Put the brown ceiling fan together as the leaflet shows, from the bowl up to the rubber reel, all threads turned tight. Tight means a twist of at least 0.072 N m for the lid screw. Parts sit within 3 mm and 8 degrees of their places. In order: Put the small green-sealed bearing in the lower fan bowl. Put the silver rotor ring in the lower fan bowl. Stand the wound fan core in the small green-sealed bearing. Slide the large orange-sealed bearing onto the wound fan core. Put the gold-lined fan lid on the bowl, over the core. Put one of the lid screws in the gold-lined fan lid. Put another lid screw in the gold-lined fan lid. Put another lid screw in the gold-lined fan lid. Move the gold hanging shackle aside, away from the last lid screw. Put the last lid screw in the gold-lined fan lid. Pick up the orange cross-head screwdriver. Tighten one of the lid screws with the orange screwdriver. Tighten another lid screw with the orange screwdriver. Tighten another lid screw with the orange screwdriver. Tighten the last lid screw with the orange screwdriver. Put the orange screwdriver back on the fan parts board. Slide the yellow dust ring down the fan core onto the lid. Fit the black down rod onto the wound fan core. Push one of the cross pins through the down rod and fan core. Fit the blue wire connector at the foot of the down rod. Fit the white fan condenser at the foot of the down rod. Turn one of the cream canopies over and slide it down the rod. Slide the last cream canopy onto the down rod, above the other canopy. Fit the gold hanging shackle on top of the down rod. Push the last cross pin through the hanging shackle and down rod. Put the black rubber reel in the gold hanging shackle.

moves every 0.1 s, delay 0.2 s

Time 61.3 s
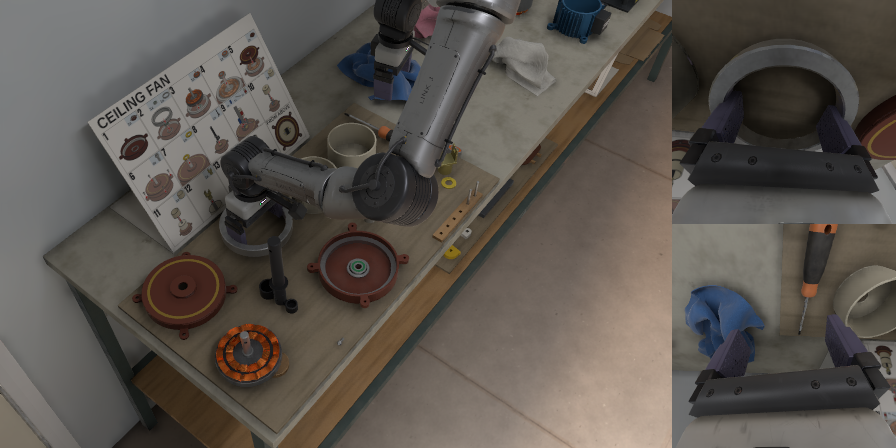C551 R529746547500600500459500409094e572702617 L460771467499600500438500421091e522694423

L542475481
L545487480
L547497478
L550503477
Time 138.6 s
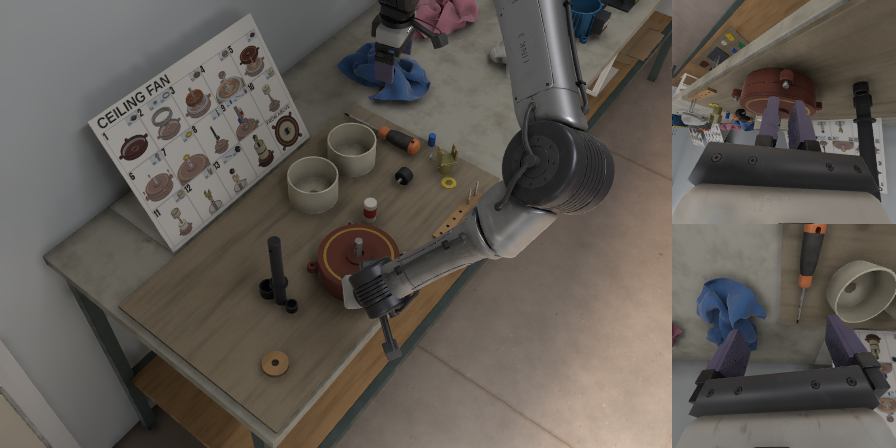C551 R529734547500600500459500409094e572690617 L513755419494585553401500488015e566651393

B460473501
B460473500
B468478500
B480486500
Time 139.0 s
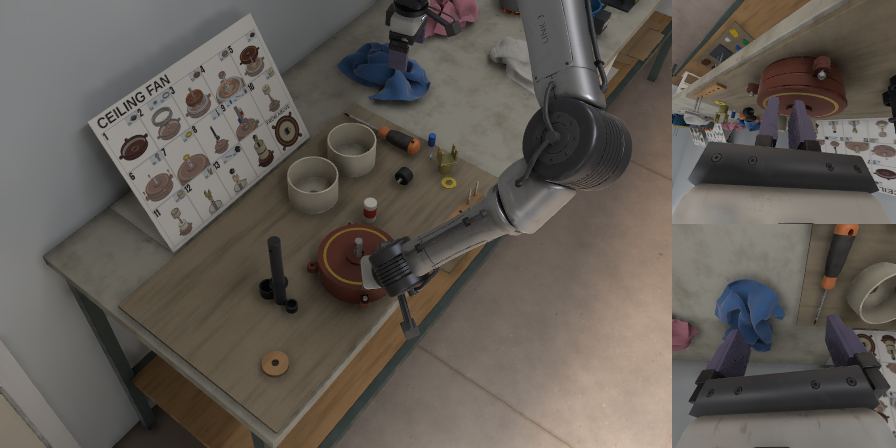C551 R539734559500600500459501409094e582690629 L523756431494585553401500488015e575651405

B493495500
hold
hold
hold
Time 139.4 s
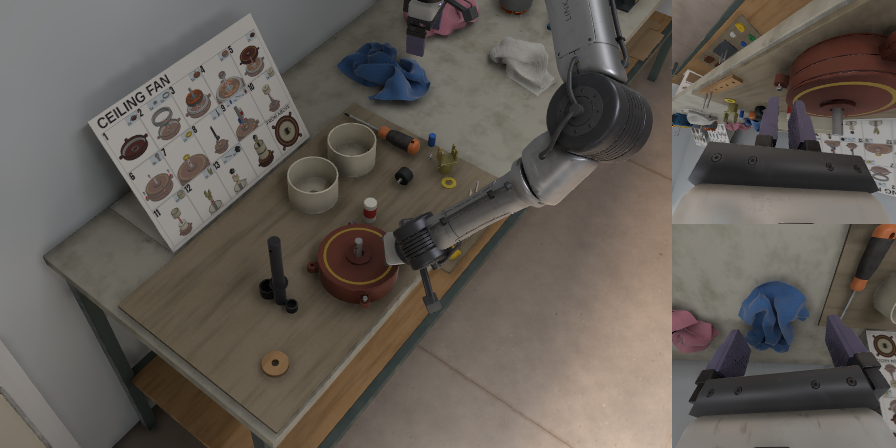C551 R547734569500600500459500409094e589690638 L531756441494585553401500488015e583651415

hold
hold
hold
L506499514497499499535
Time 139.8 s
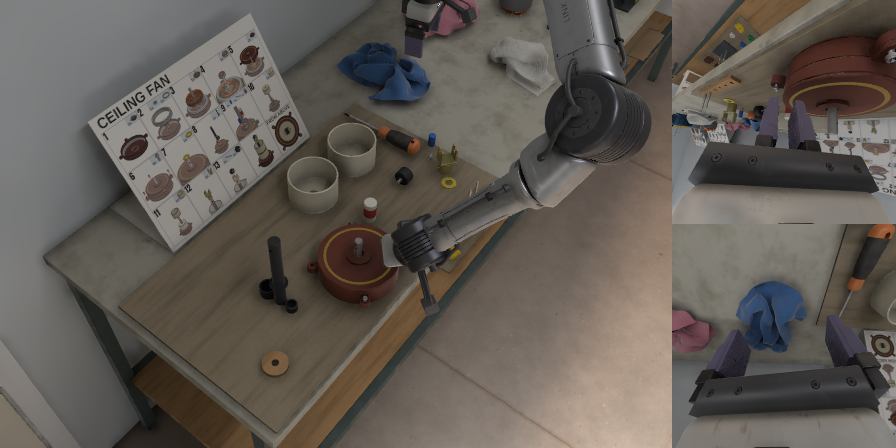C551 R546734568500600500459500409094e589690638 L530755440493585553401500488015e582651414

L512499529494499498500
L516500538491498498500
L517499542490498498500
L517498544491498498500
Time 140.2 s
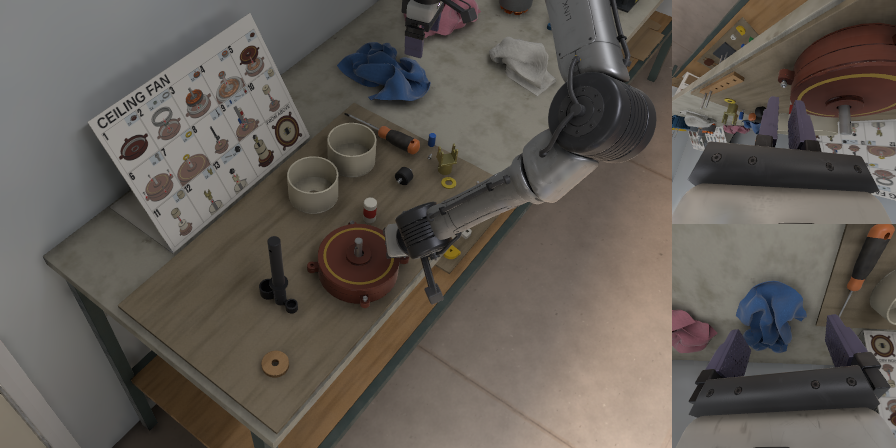C551 R546734568500600500459500409094e589690638 L532755446494587549401501487015e583650414

L517498544491497498500
L518498545490497497500
L519498547489497497500
L519499549489497498500
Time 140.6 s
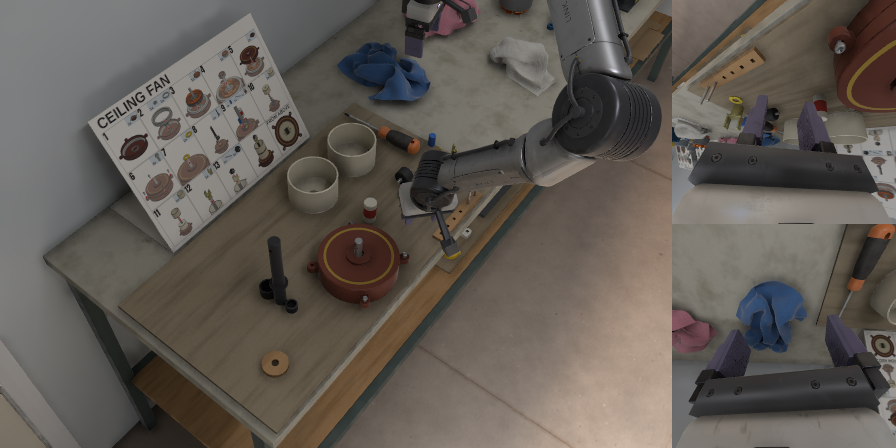C551 R546734568500600500459500409094e589690638 L540755465496593535401502483043e585651415

L519498549489497499500
L519498549488497499500
L519498549488497499500
L518498546490497499500
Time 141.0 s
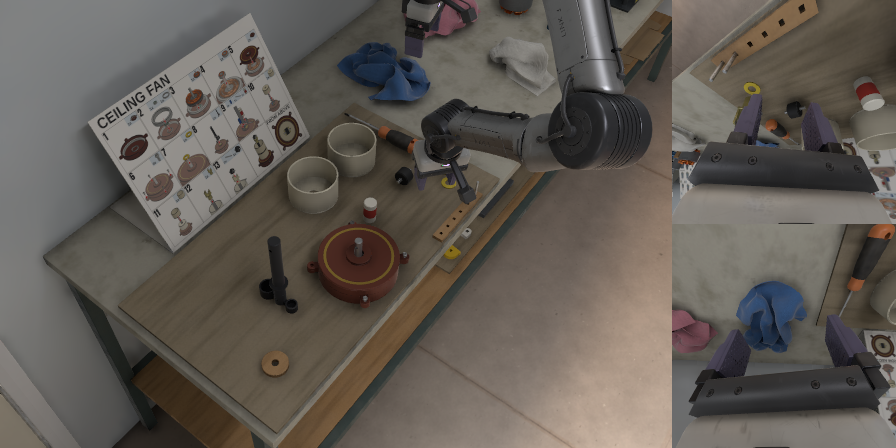C551 R546734568500600500459500409094e589690638 L548754487498598519402502479050e587663421

L516499541491497498500
L512503530493498499500
L506509515496499500500
L503510503
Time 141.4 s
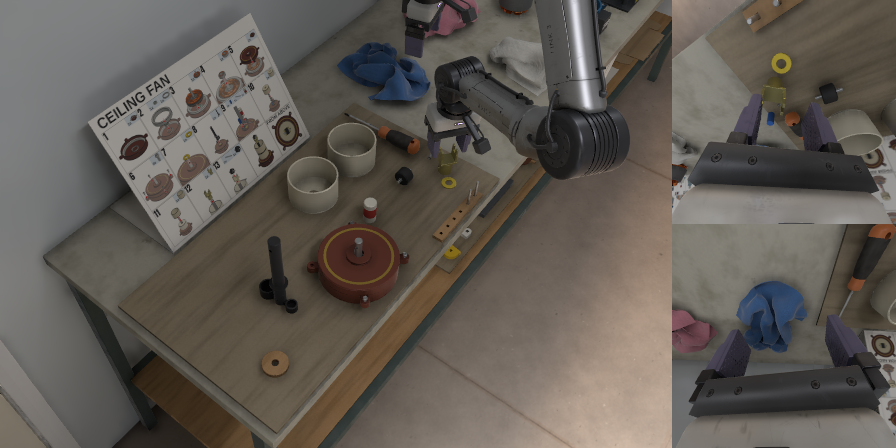C551 R546734568500600500459500409094e589690638 L556753507500600503404500474050e589680435

L501508500
L500505500
hold
hold
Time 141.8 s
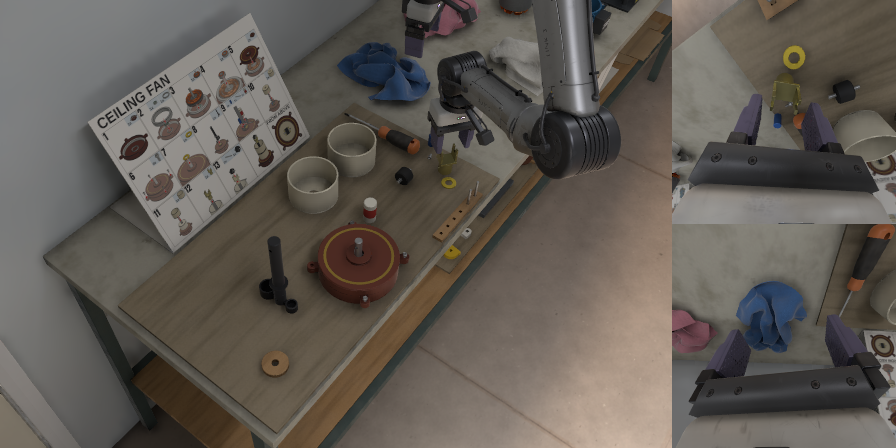C551 R546734568500600500459500409094e589690638 L558756511500600500404499473050e589685439

hold
hold
hold
L499506500500501499494
L498513500
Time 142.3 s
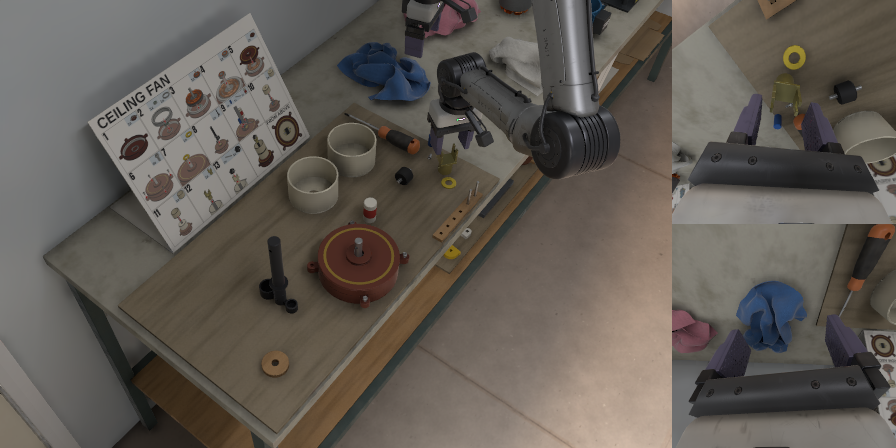C551 R546734568500600500459500409094e589690638 L558757511500600500404500473050e589685439

L498516500
L500515500
L500510500
L500504500
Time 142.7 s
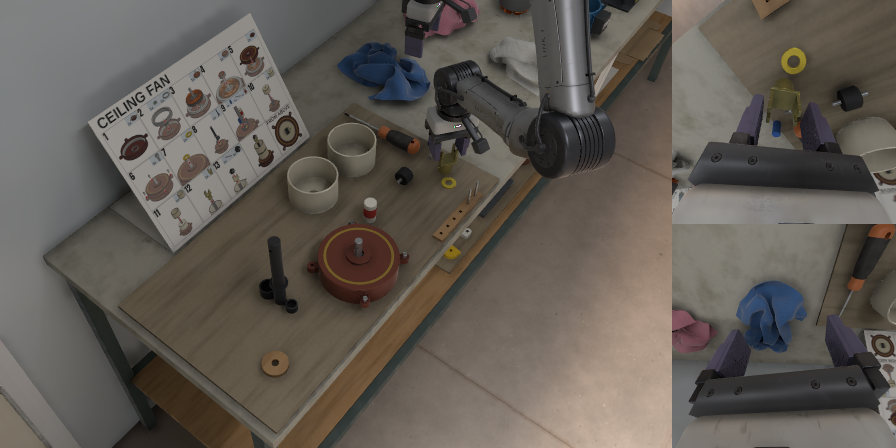C551 R546734568500600500459500409094e589690638 L557762511500600500404500474044e588686441

hold
hold
L500500500500500500460
L500500500500500500460
L500500500500500500460
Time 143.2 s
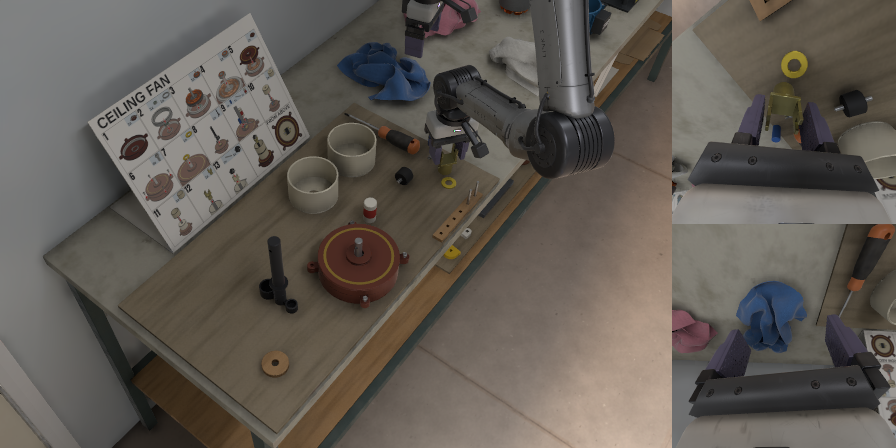C551 R546734568500600500459500409094e589690638 L557764511500600500404500474044e588687442

hold
hold
L500500500500500500461
hold
hold
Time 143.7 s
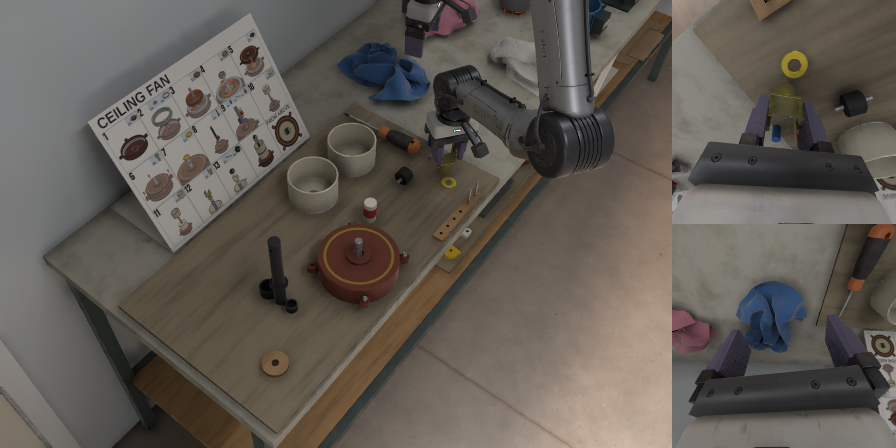C551 R546734568500600500459500409094e589690638 L557764511500600500404500474035e588687442

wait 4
L499493497
L496486492
L489487477
L483493463
L479497453
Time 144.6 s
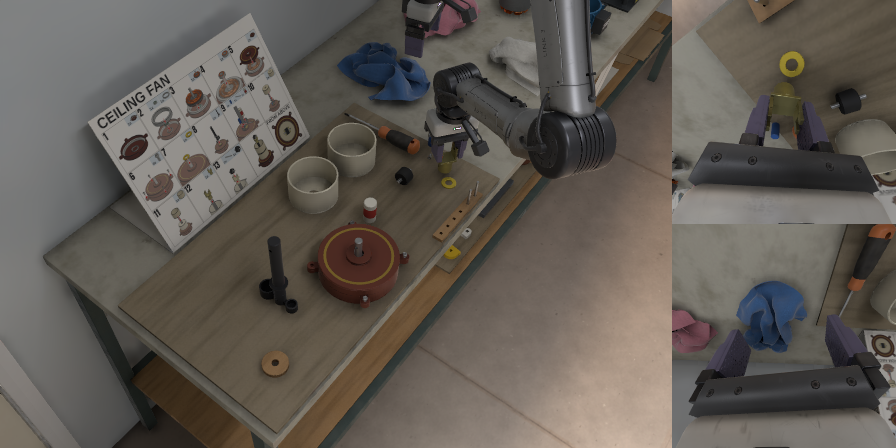C551 R546734568500600500459500409094e589690638 L557761509500600500404500474035e588685440

L479500451
L478502450
L478504452
L482506460
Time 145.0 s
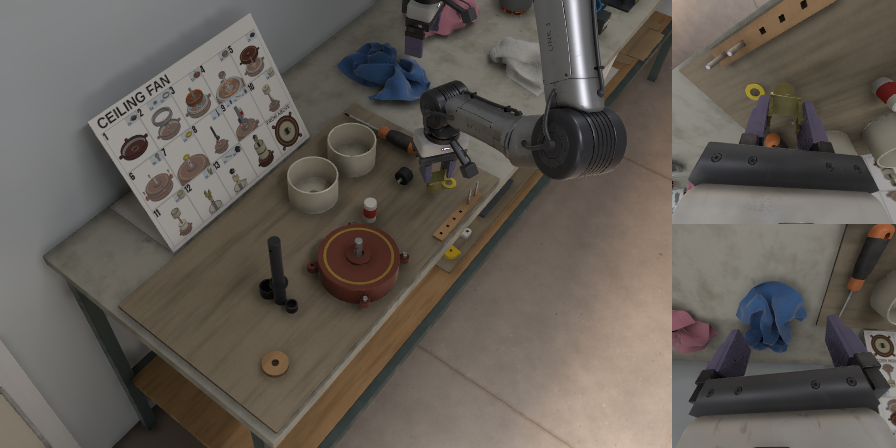C551 R546734568500600500459500409094e589690638 L548760490501600500404501474035e586675429

L488507472
L494507486
L498506496
L500505500
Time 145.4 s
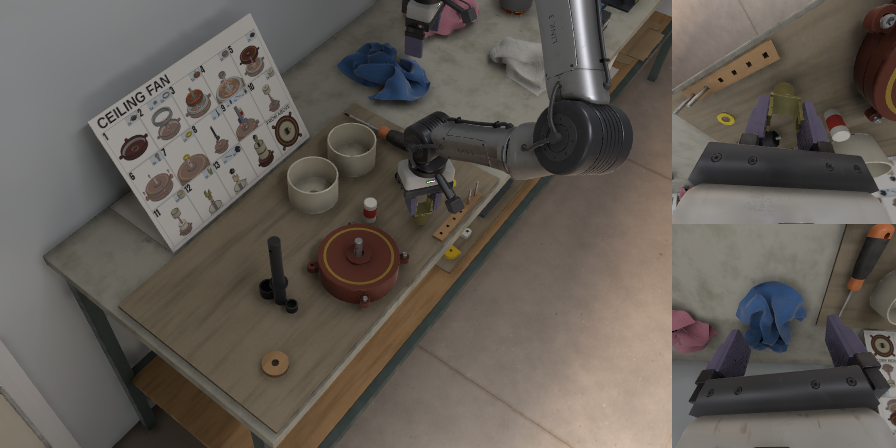C551 R546734568500600500459500409094e589690638 L541762473501600500404501474035e584667423

hold
L500501500
hold
hold
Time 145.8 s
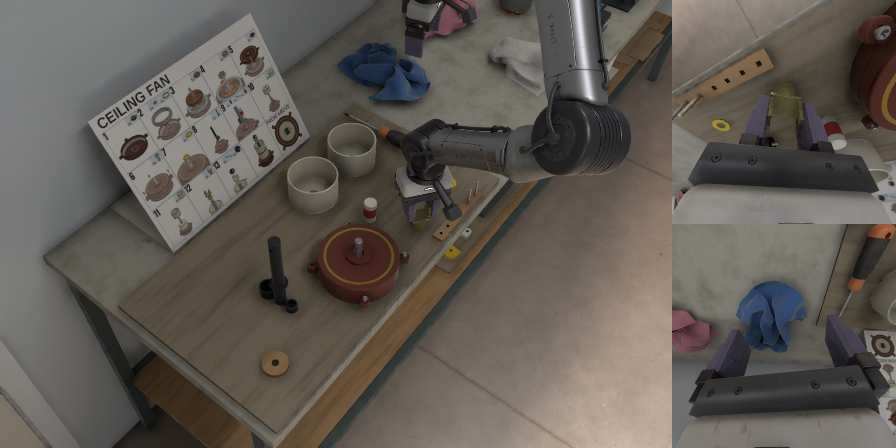C551 R546734568500600500459500409094e589690638 L540764472500600500404500474035e583668424

hold
hold
L500501500500500500510
L500500500500500500509
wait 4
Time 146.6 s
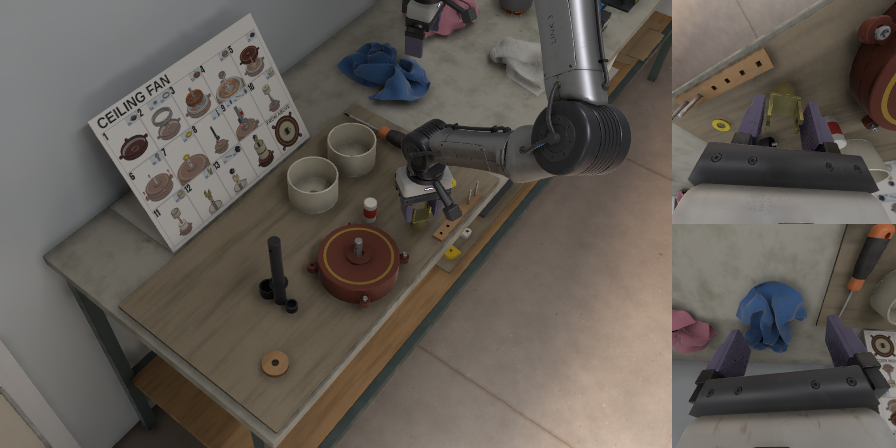C551 R546734568500600500459500409094e589690638 L540764472500600500404500474045e583668424

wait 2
L500491501
L500481503501501500500
L502477511502504499500
L505477523503508499500e496496497
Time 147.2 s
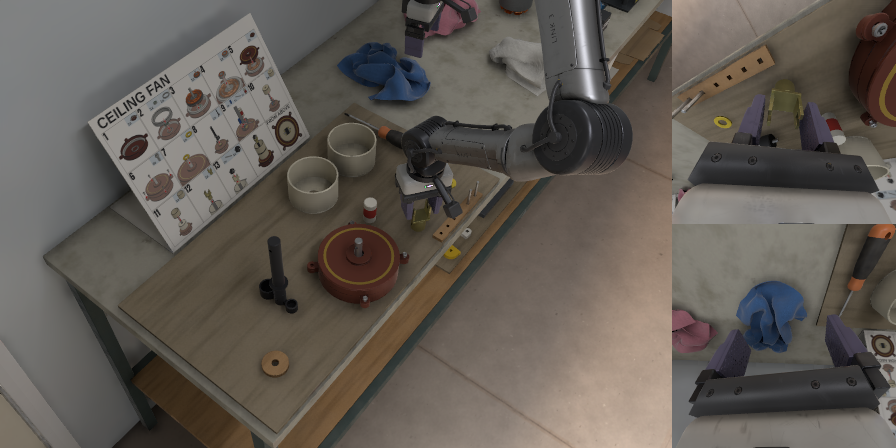C551 R546734568500600500459500409094e589690638 L540761472500600500404500474044e584667423

L508483539505513499500
L511491549507516499475
L512502553508517499500
L512512552508517499500
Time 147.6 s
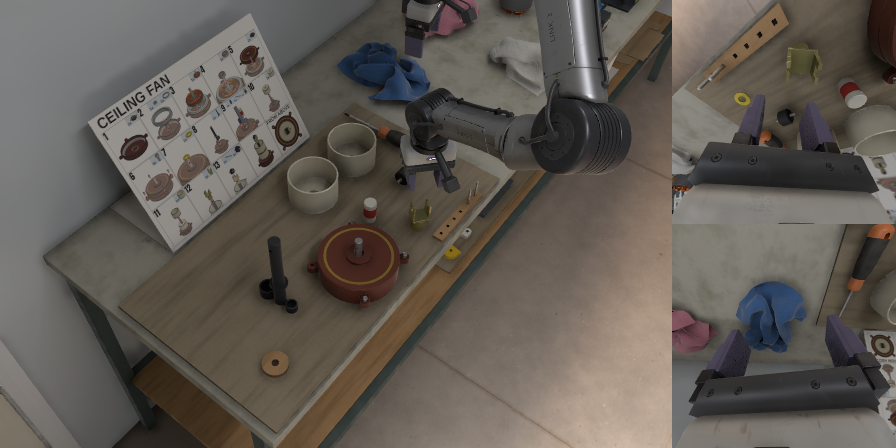C551 R546734568500600500459500409094e589690638 L543753485502600506401503489044e582666422

L511518552508517500500
L511519551508517500500
L511518546507515500500
L509516538506512501500
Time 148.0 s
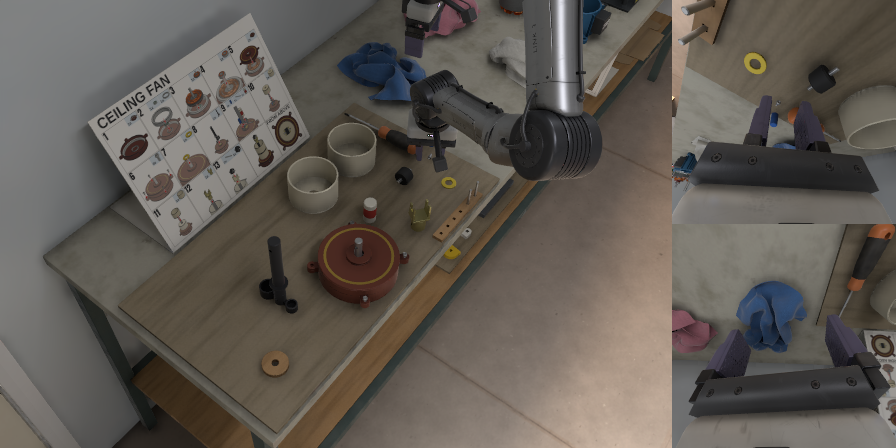C551 R546734568500600500459500409094e589690638 L548758508506598517401503516026e579678431

L505515523504508501500
L502514509
L500510502
L500506500
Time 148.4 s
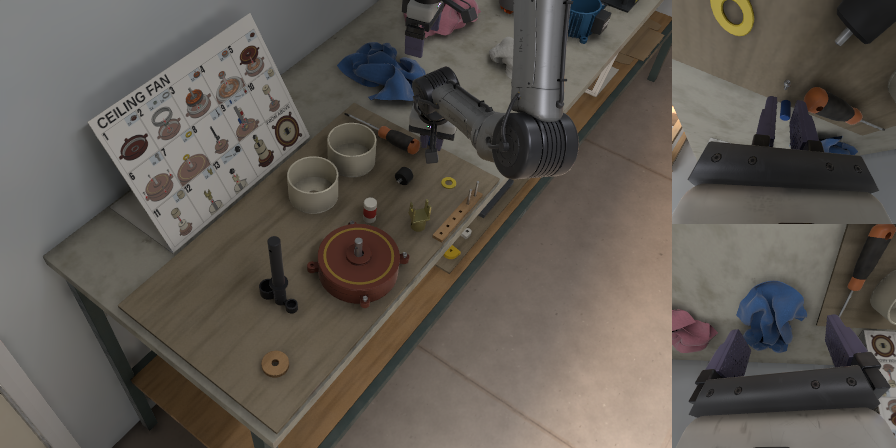C551 R546734568500600500459500409094e589690638 L551765522508597523405501531019e575688441

hold
hold
hold
hold
hold
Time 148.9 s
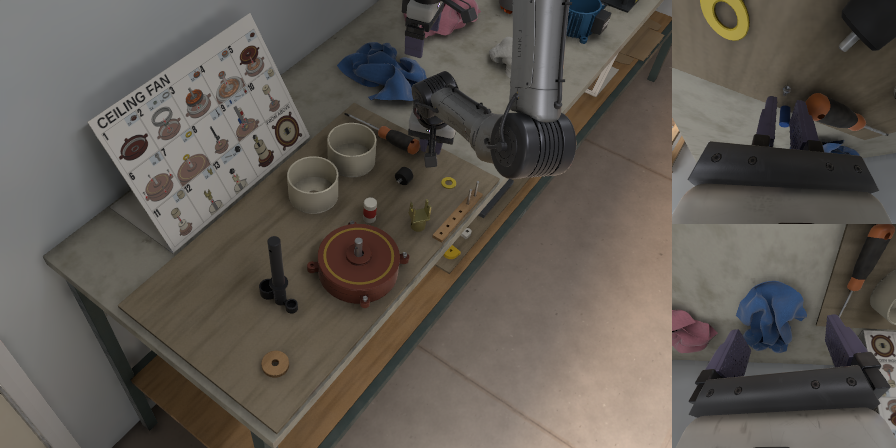C551 R546734568500600500459500409094e589690638 L551768522508597523405500531019e575689442

L500501500508500497495
L501502501516500495500
L501502500521500493500
L501502501524500492500
L498504500521500494500
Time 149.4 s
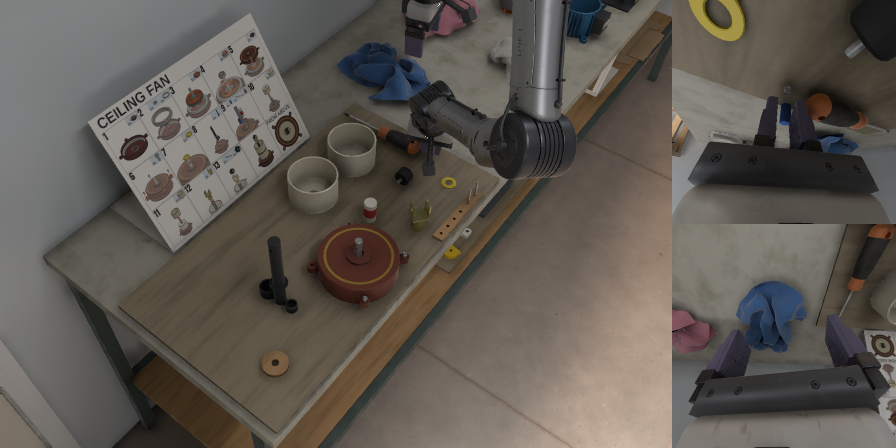C551 R546734568500600500459500409094e589690638 L551769522513592538405501531014e574687440

L498507499514500496500
L500507500507500498500
L500504500502500499485
L500502500
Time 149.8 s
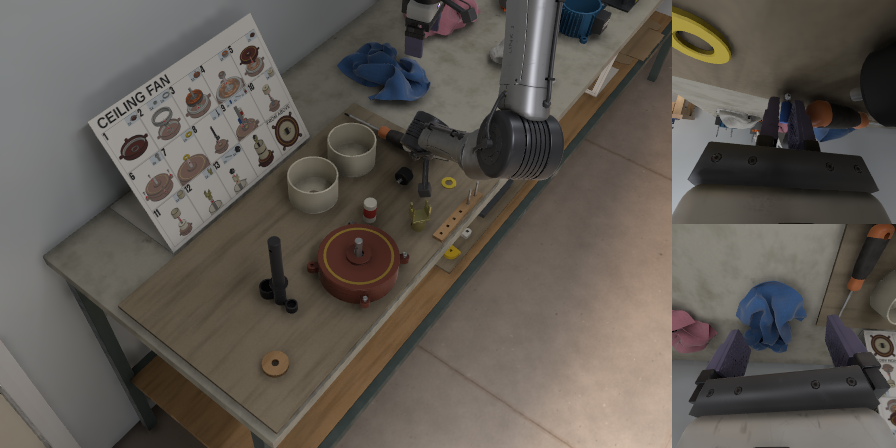C551 R546734568500600500459500409094e589690638 L551771522520577560405500531014e568684436

hold
hold
hold
hold
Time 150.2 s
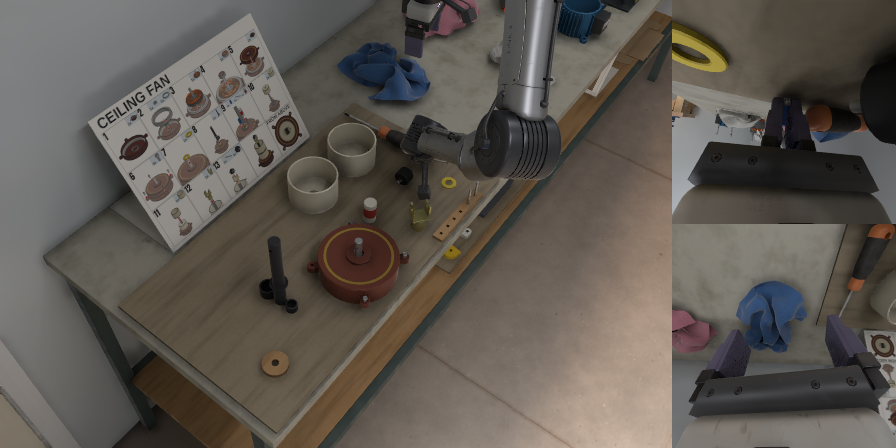C551 R546734568500600500459500409094e589690638 L551772523520577561405500532008e567684437

L498491498499499499500
L495482494497497498500
L486476482492493493500
L477474472487489487500
L470474465484487485500
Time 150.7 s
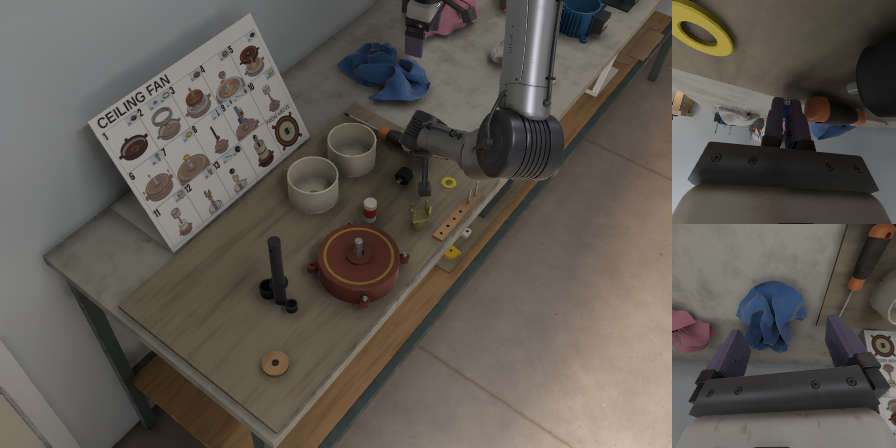C551 R546734568500600500459500409094e589690638 L550768521520578560404502530007e568682435

L469476463482486484500e483480485
L468478462481485485500
L467481461481484486500
L466488459480484486500
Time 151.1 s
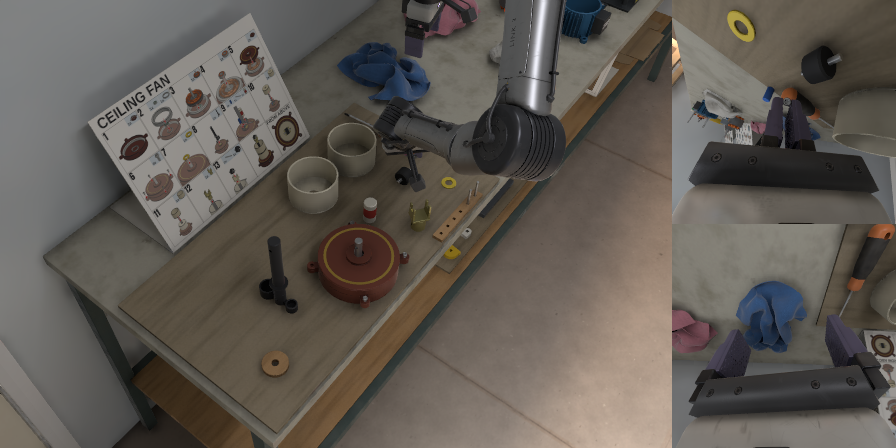C551 R546734568500600500459500409094e589690638 L538757507528585545404527507007e563674428

L465495458479484487500
L464499458479484489500
L464501457479484490500
L464501456478484491500
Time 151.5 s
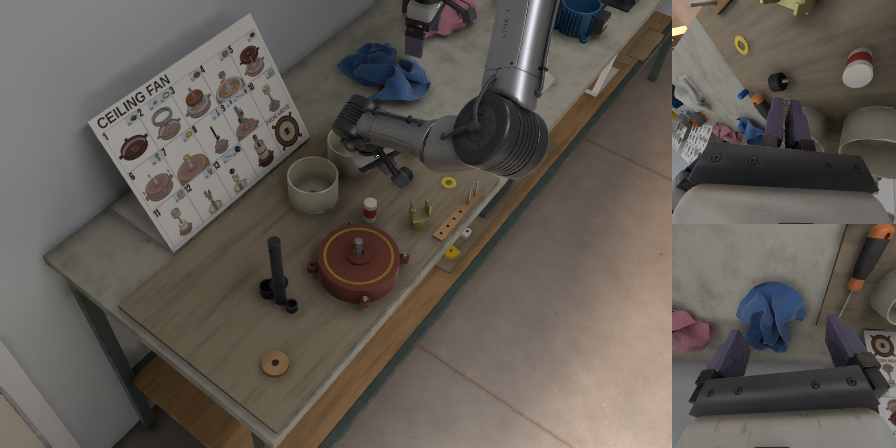C551 R546734568500600500459500409094e589690638 L526751491536589529412543478007e555668425

L463500457477484492500
L463500457477484494500e471496509
L464501457477485495500e470496511
L465505458476485495500
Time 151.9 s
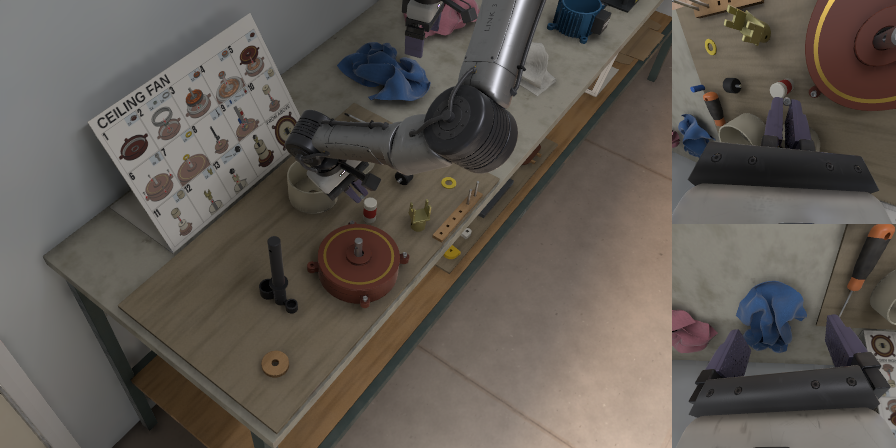C551 R546734568500600500459500409094e589690638 L508751469546589508432541439007e545667427

L466511461476485496500
L470520466477486497500
L476526471479489498500
L486524482486494500500
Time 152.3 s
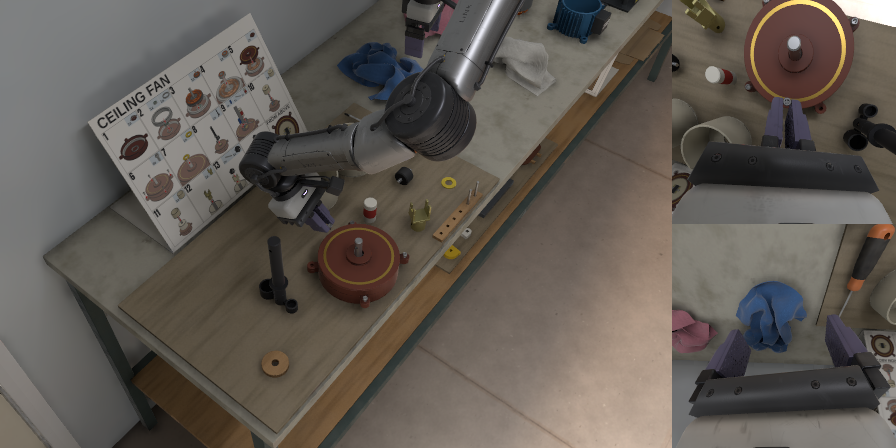C551 R546734568500600500459500409094e589690638 L492753451554584489453519414007e531667434

L494519493493498501500
L499514497
L500509500
L500504500500500500500
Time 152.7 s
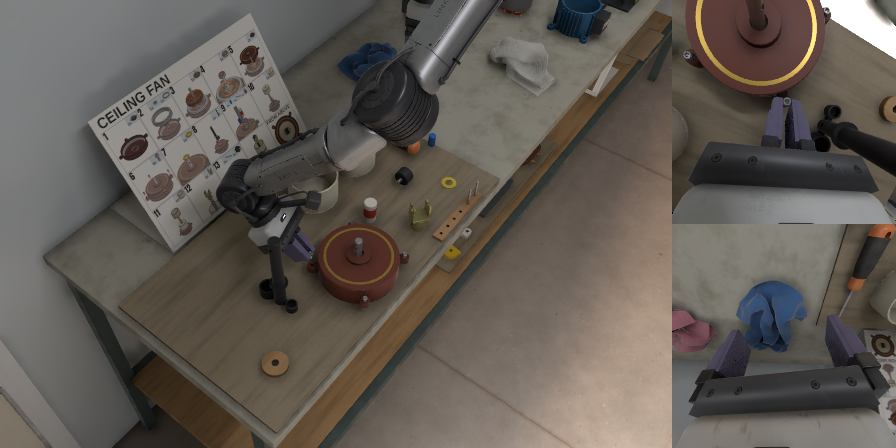C551 R546734568500600500459500409094e589690638 L485762442557579478464500407007e521673447

hold
hold
hold
hold
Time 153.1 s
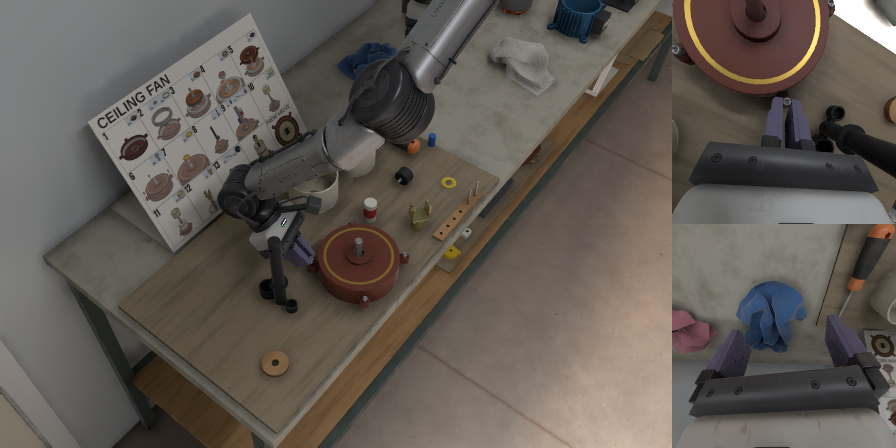C551 R546734568500600500459500409094e589690638 L485765442557579478464500407007e520674449

L500503499
L500505499
L500506501
L500505500
L500503500
L500502500
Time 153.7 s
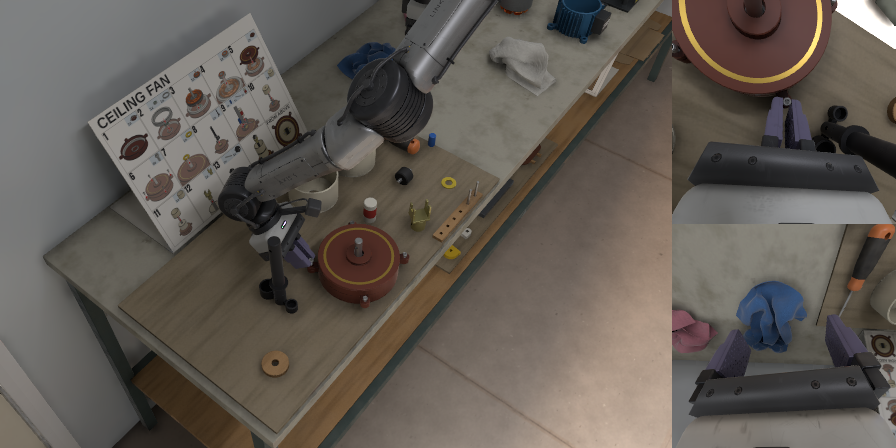C551 R546734568500600500459500409094e589690638 L485766442557579478464500407007e520675451

hold
hold
hold
hold
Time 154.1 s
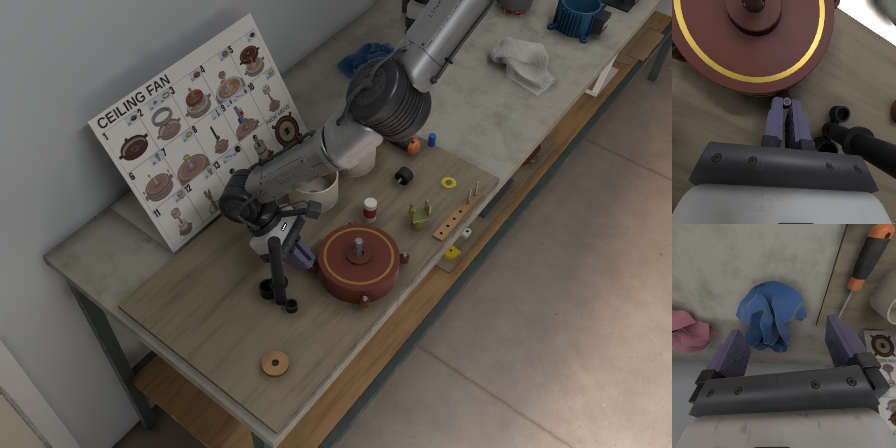C551 R546734568500600500459500409094e589690638 L485767442557579478464500407007e519676452

L500500500500500500510
L500500500500500500508
hold
hold
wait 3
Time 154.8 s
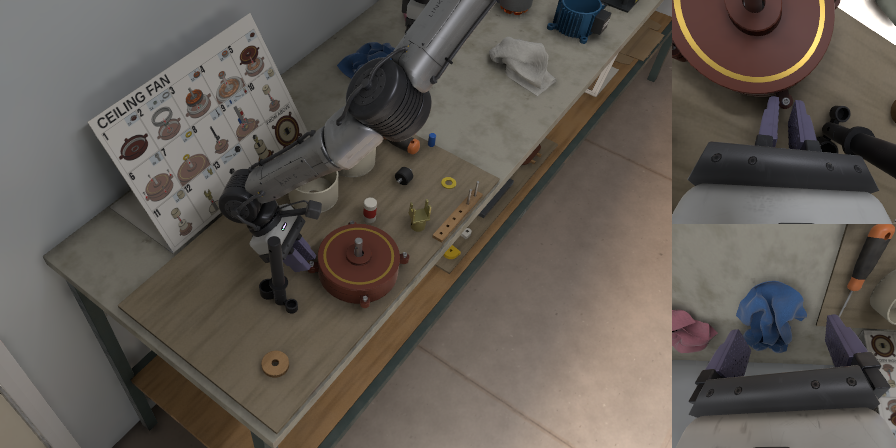C551 R546734568500600500459500409094e589690638 L485767442557579478464500407015e519676452

hold
R500498500 L500497500
R500491500e500492500 L500491500e499490498
R500483500e500483500 L500483499e499482499
R500477500e501479499 L500477500e500477498
R500475500e501479499 L500475500e502477495
R500477499e500480499 L500477500e501479497
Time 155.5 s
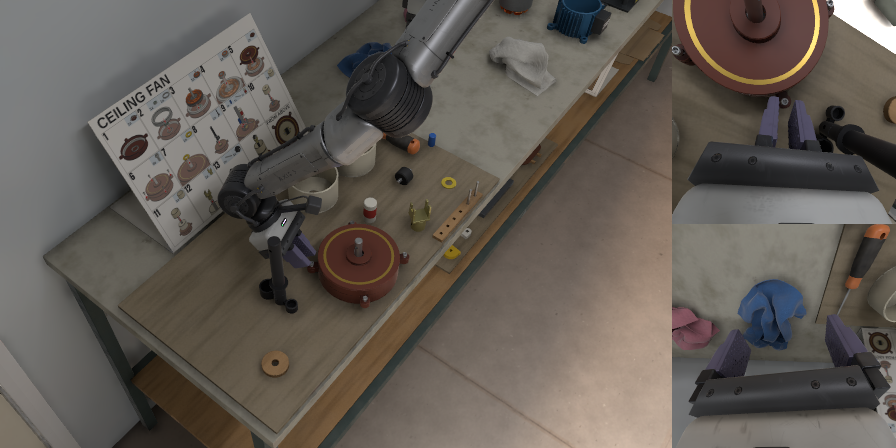C551 R546730568500600500459500409094e589686638 L485763442557579478464500407015e519672451

R500482500e499480500 L500481500e500481501
R500488500e498481501 L500487500e497484508
R500495501
hold
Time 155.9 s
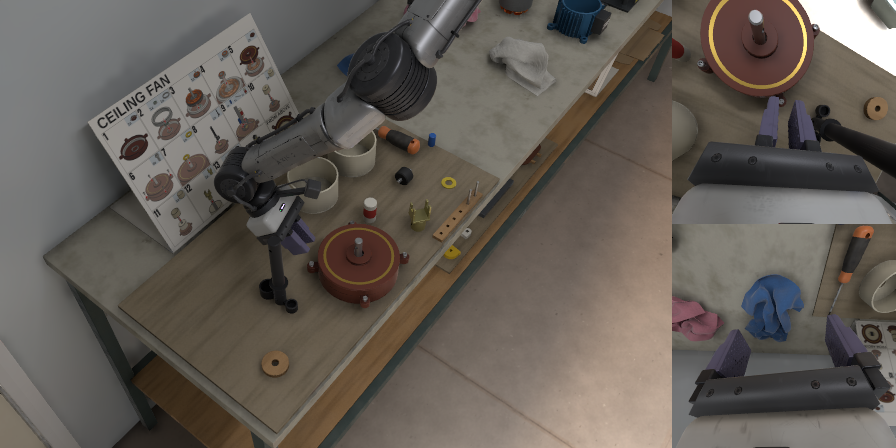C551 R546720568500600500459500409094e589677637 L485753442557579478464500407015e520662450

R500500500 L501501501
hold
hold
R495511491500502500460
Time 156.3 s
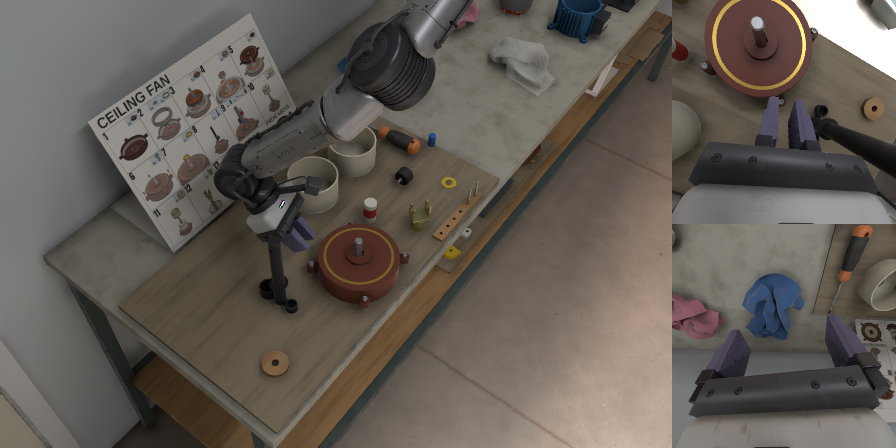C551 R546719568500600500459500409094e589674638 L485752442557579478464500407015e519660452

R489523481500504500460
R484532473500506500460
R482538470500507500500
R481540468499507500500
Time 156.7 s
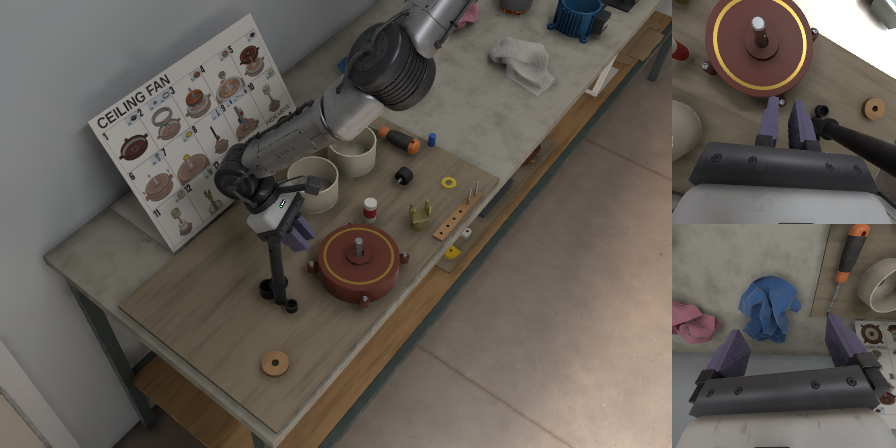C551 R544724564500600500456500410094e587677633 L485752442557579478464500407015e519660452

R481540468499507501465e480514467
R481540468500507501500e477513467
R481539469500507500500e477511466
R483537470499506500500e478509467
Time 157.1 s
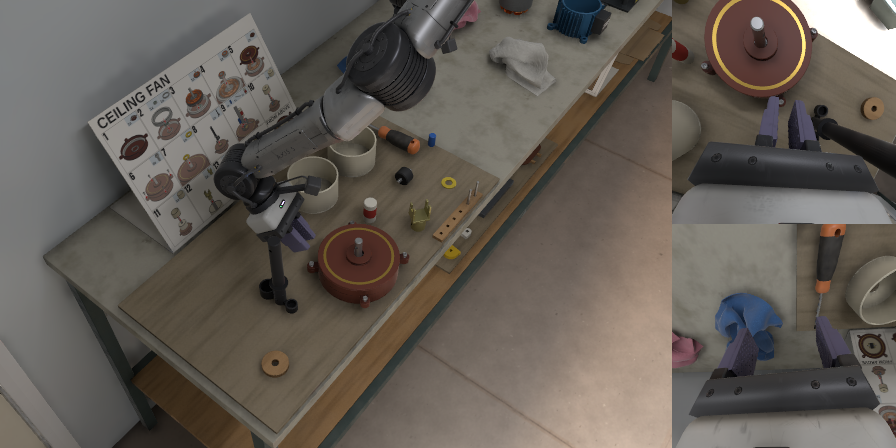C551 R536741550500600500447500415068e580683618 L485752442557579478464500407015e519660452

R485534474499506500500e473509475
R490526484e473509489
R495518494e482506497
R499512499500501500500e492503499
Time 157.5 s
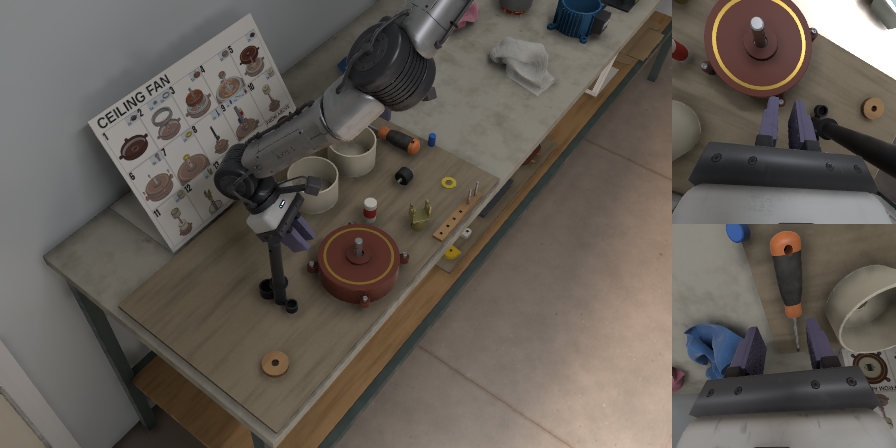C551 R528758537500600500438500421051e569688604 L485752442557579478464500407015e519660452

R501508500
hold
hold
R500500500
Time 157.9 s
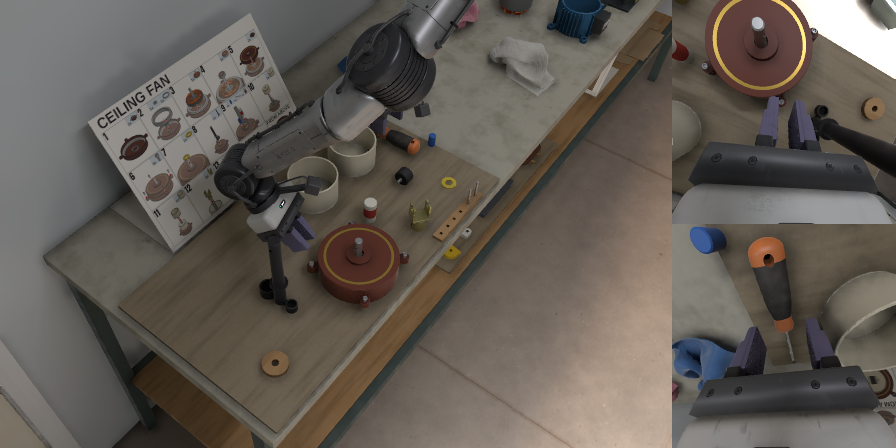C551 R527764535500600500437500422051e564690602 L485752442557579478464500407015e519660452

hold
hold
hold
R501506500500499500494
R502513499
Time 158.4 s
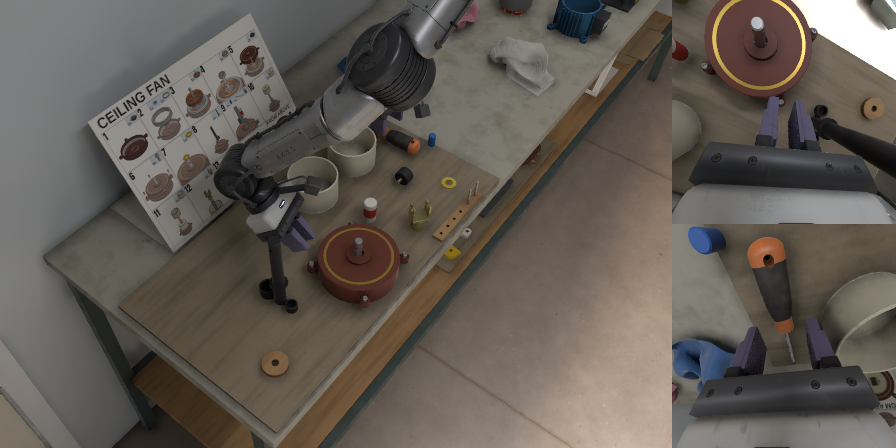C551 R527765535500600500437500422051e564690602 L485752442557579478464500407015e519660452

R501519499
R500521500499499500500
R500516500
R500509500500500500500
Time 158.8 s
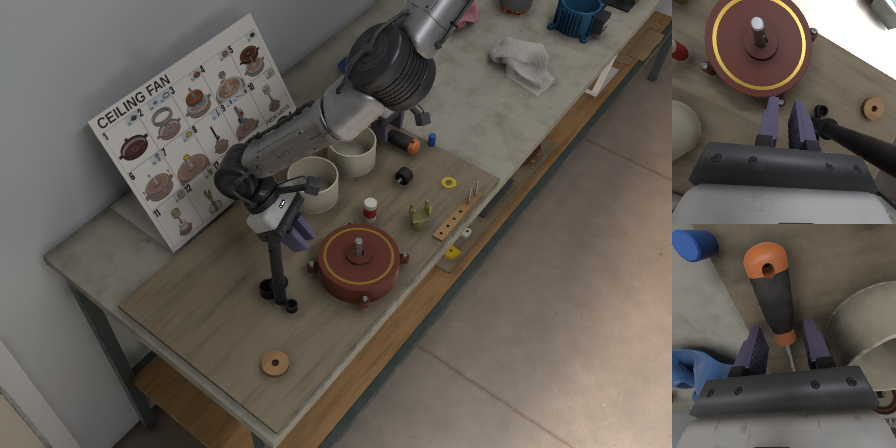C551 R527771535500600500438500422045e562690601 L485752442557579478464500407015e519660452

R500504500
hold
hold
R500500500500500500460
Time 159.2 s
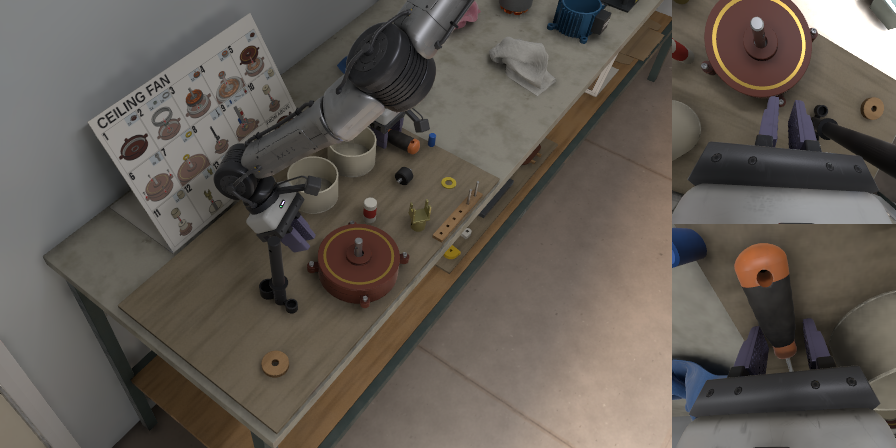C551 R527775535500600500438500421045e560690600 L485752442557579478464500407015e519660452

R500500500500500500460
R500499500500500500460
R500499500500500500460
hold
hold
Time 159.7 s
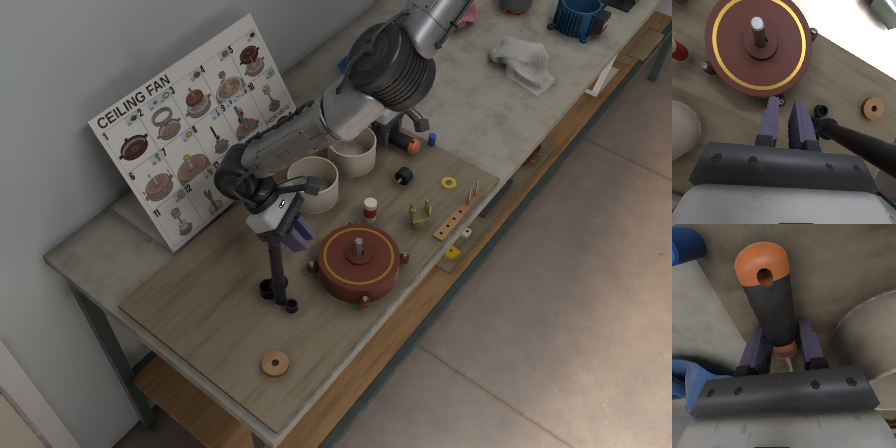C551 R527775535500600500438500421032e560690600 L485752442557579478464500407015e519660452

hold
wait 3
R500492500 L507497511504501505534
R500483500499500500500 L515494523508502509500
R501476498495501495500 L523491530511502512500
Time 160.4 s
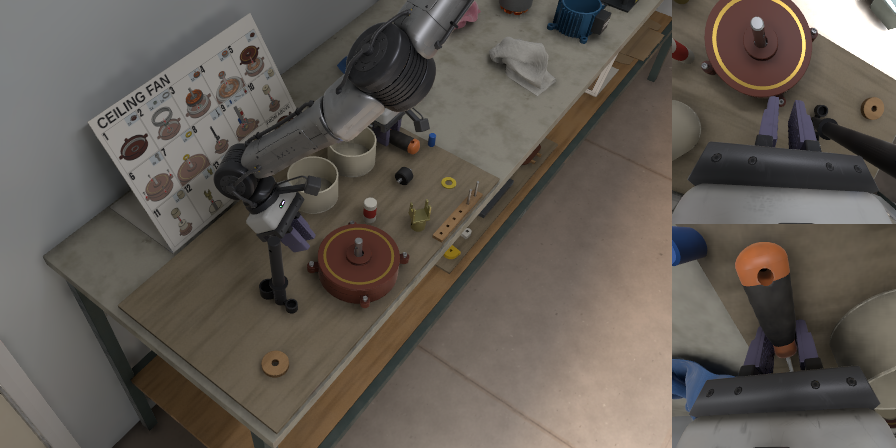C551 R527774535500600500438500421029e560690600 L485752443556580478463500407015e519660452

R498472500491501489500e503500514 L524489538513503515500
R495469500486502483500e499501516 L526487542514504517500
R494467499481503478500e497502514 L528487544515504518500
R495468499480503477500e495502511 L530486545515503519500
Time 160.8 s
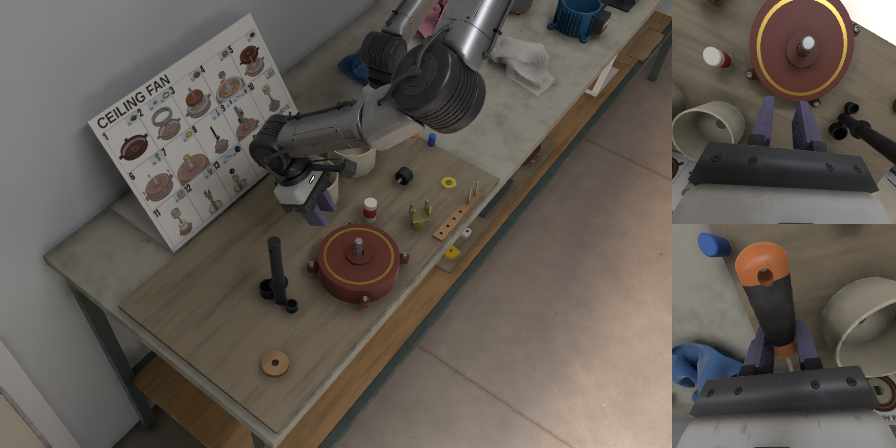C551 R527763535511599489437499422029e563690604 L495747457538592490458508409030e534657436

R494470499482503479500 L529485546514504520500
R495476499485502482500 L529485546514504520500
R497483499489502486500 L529484545514504520500
R498490500493501491500 L529484545513505520500
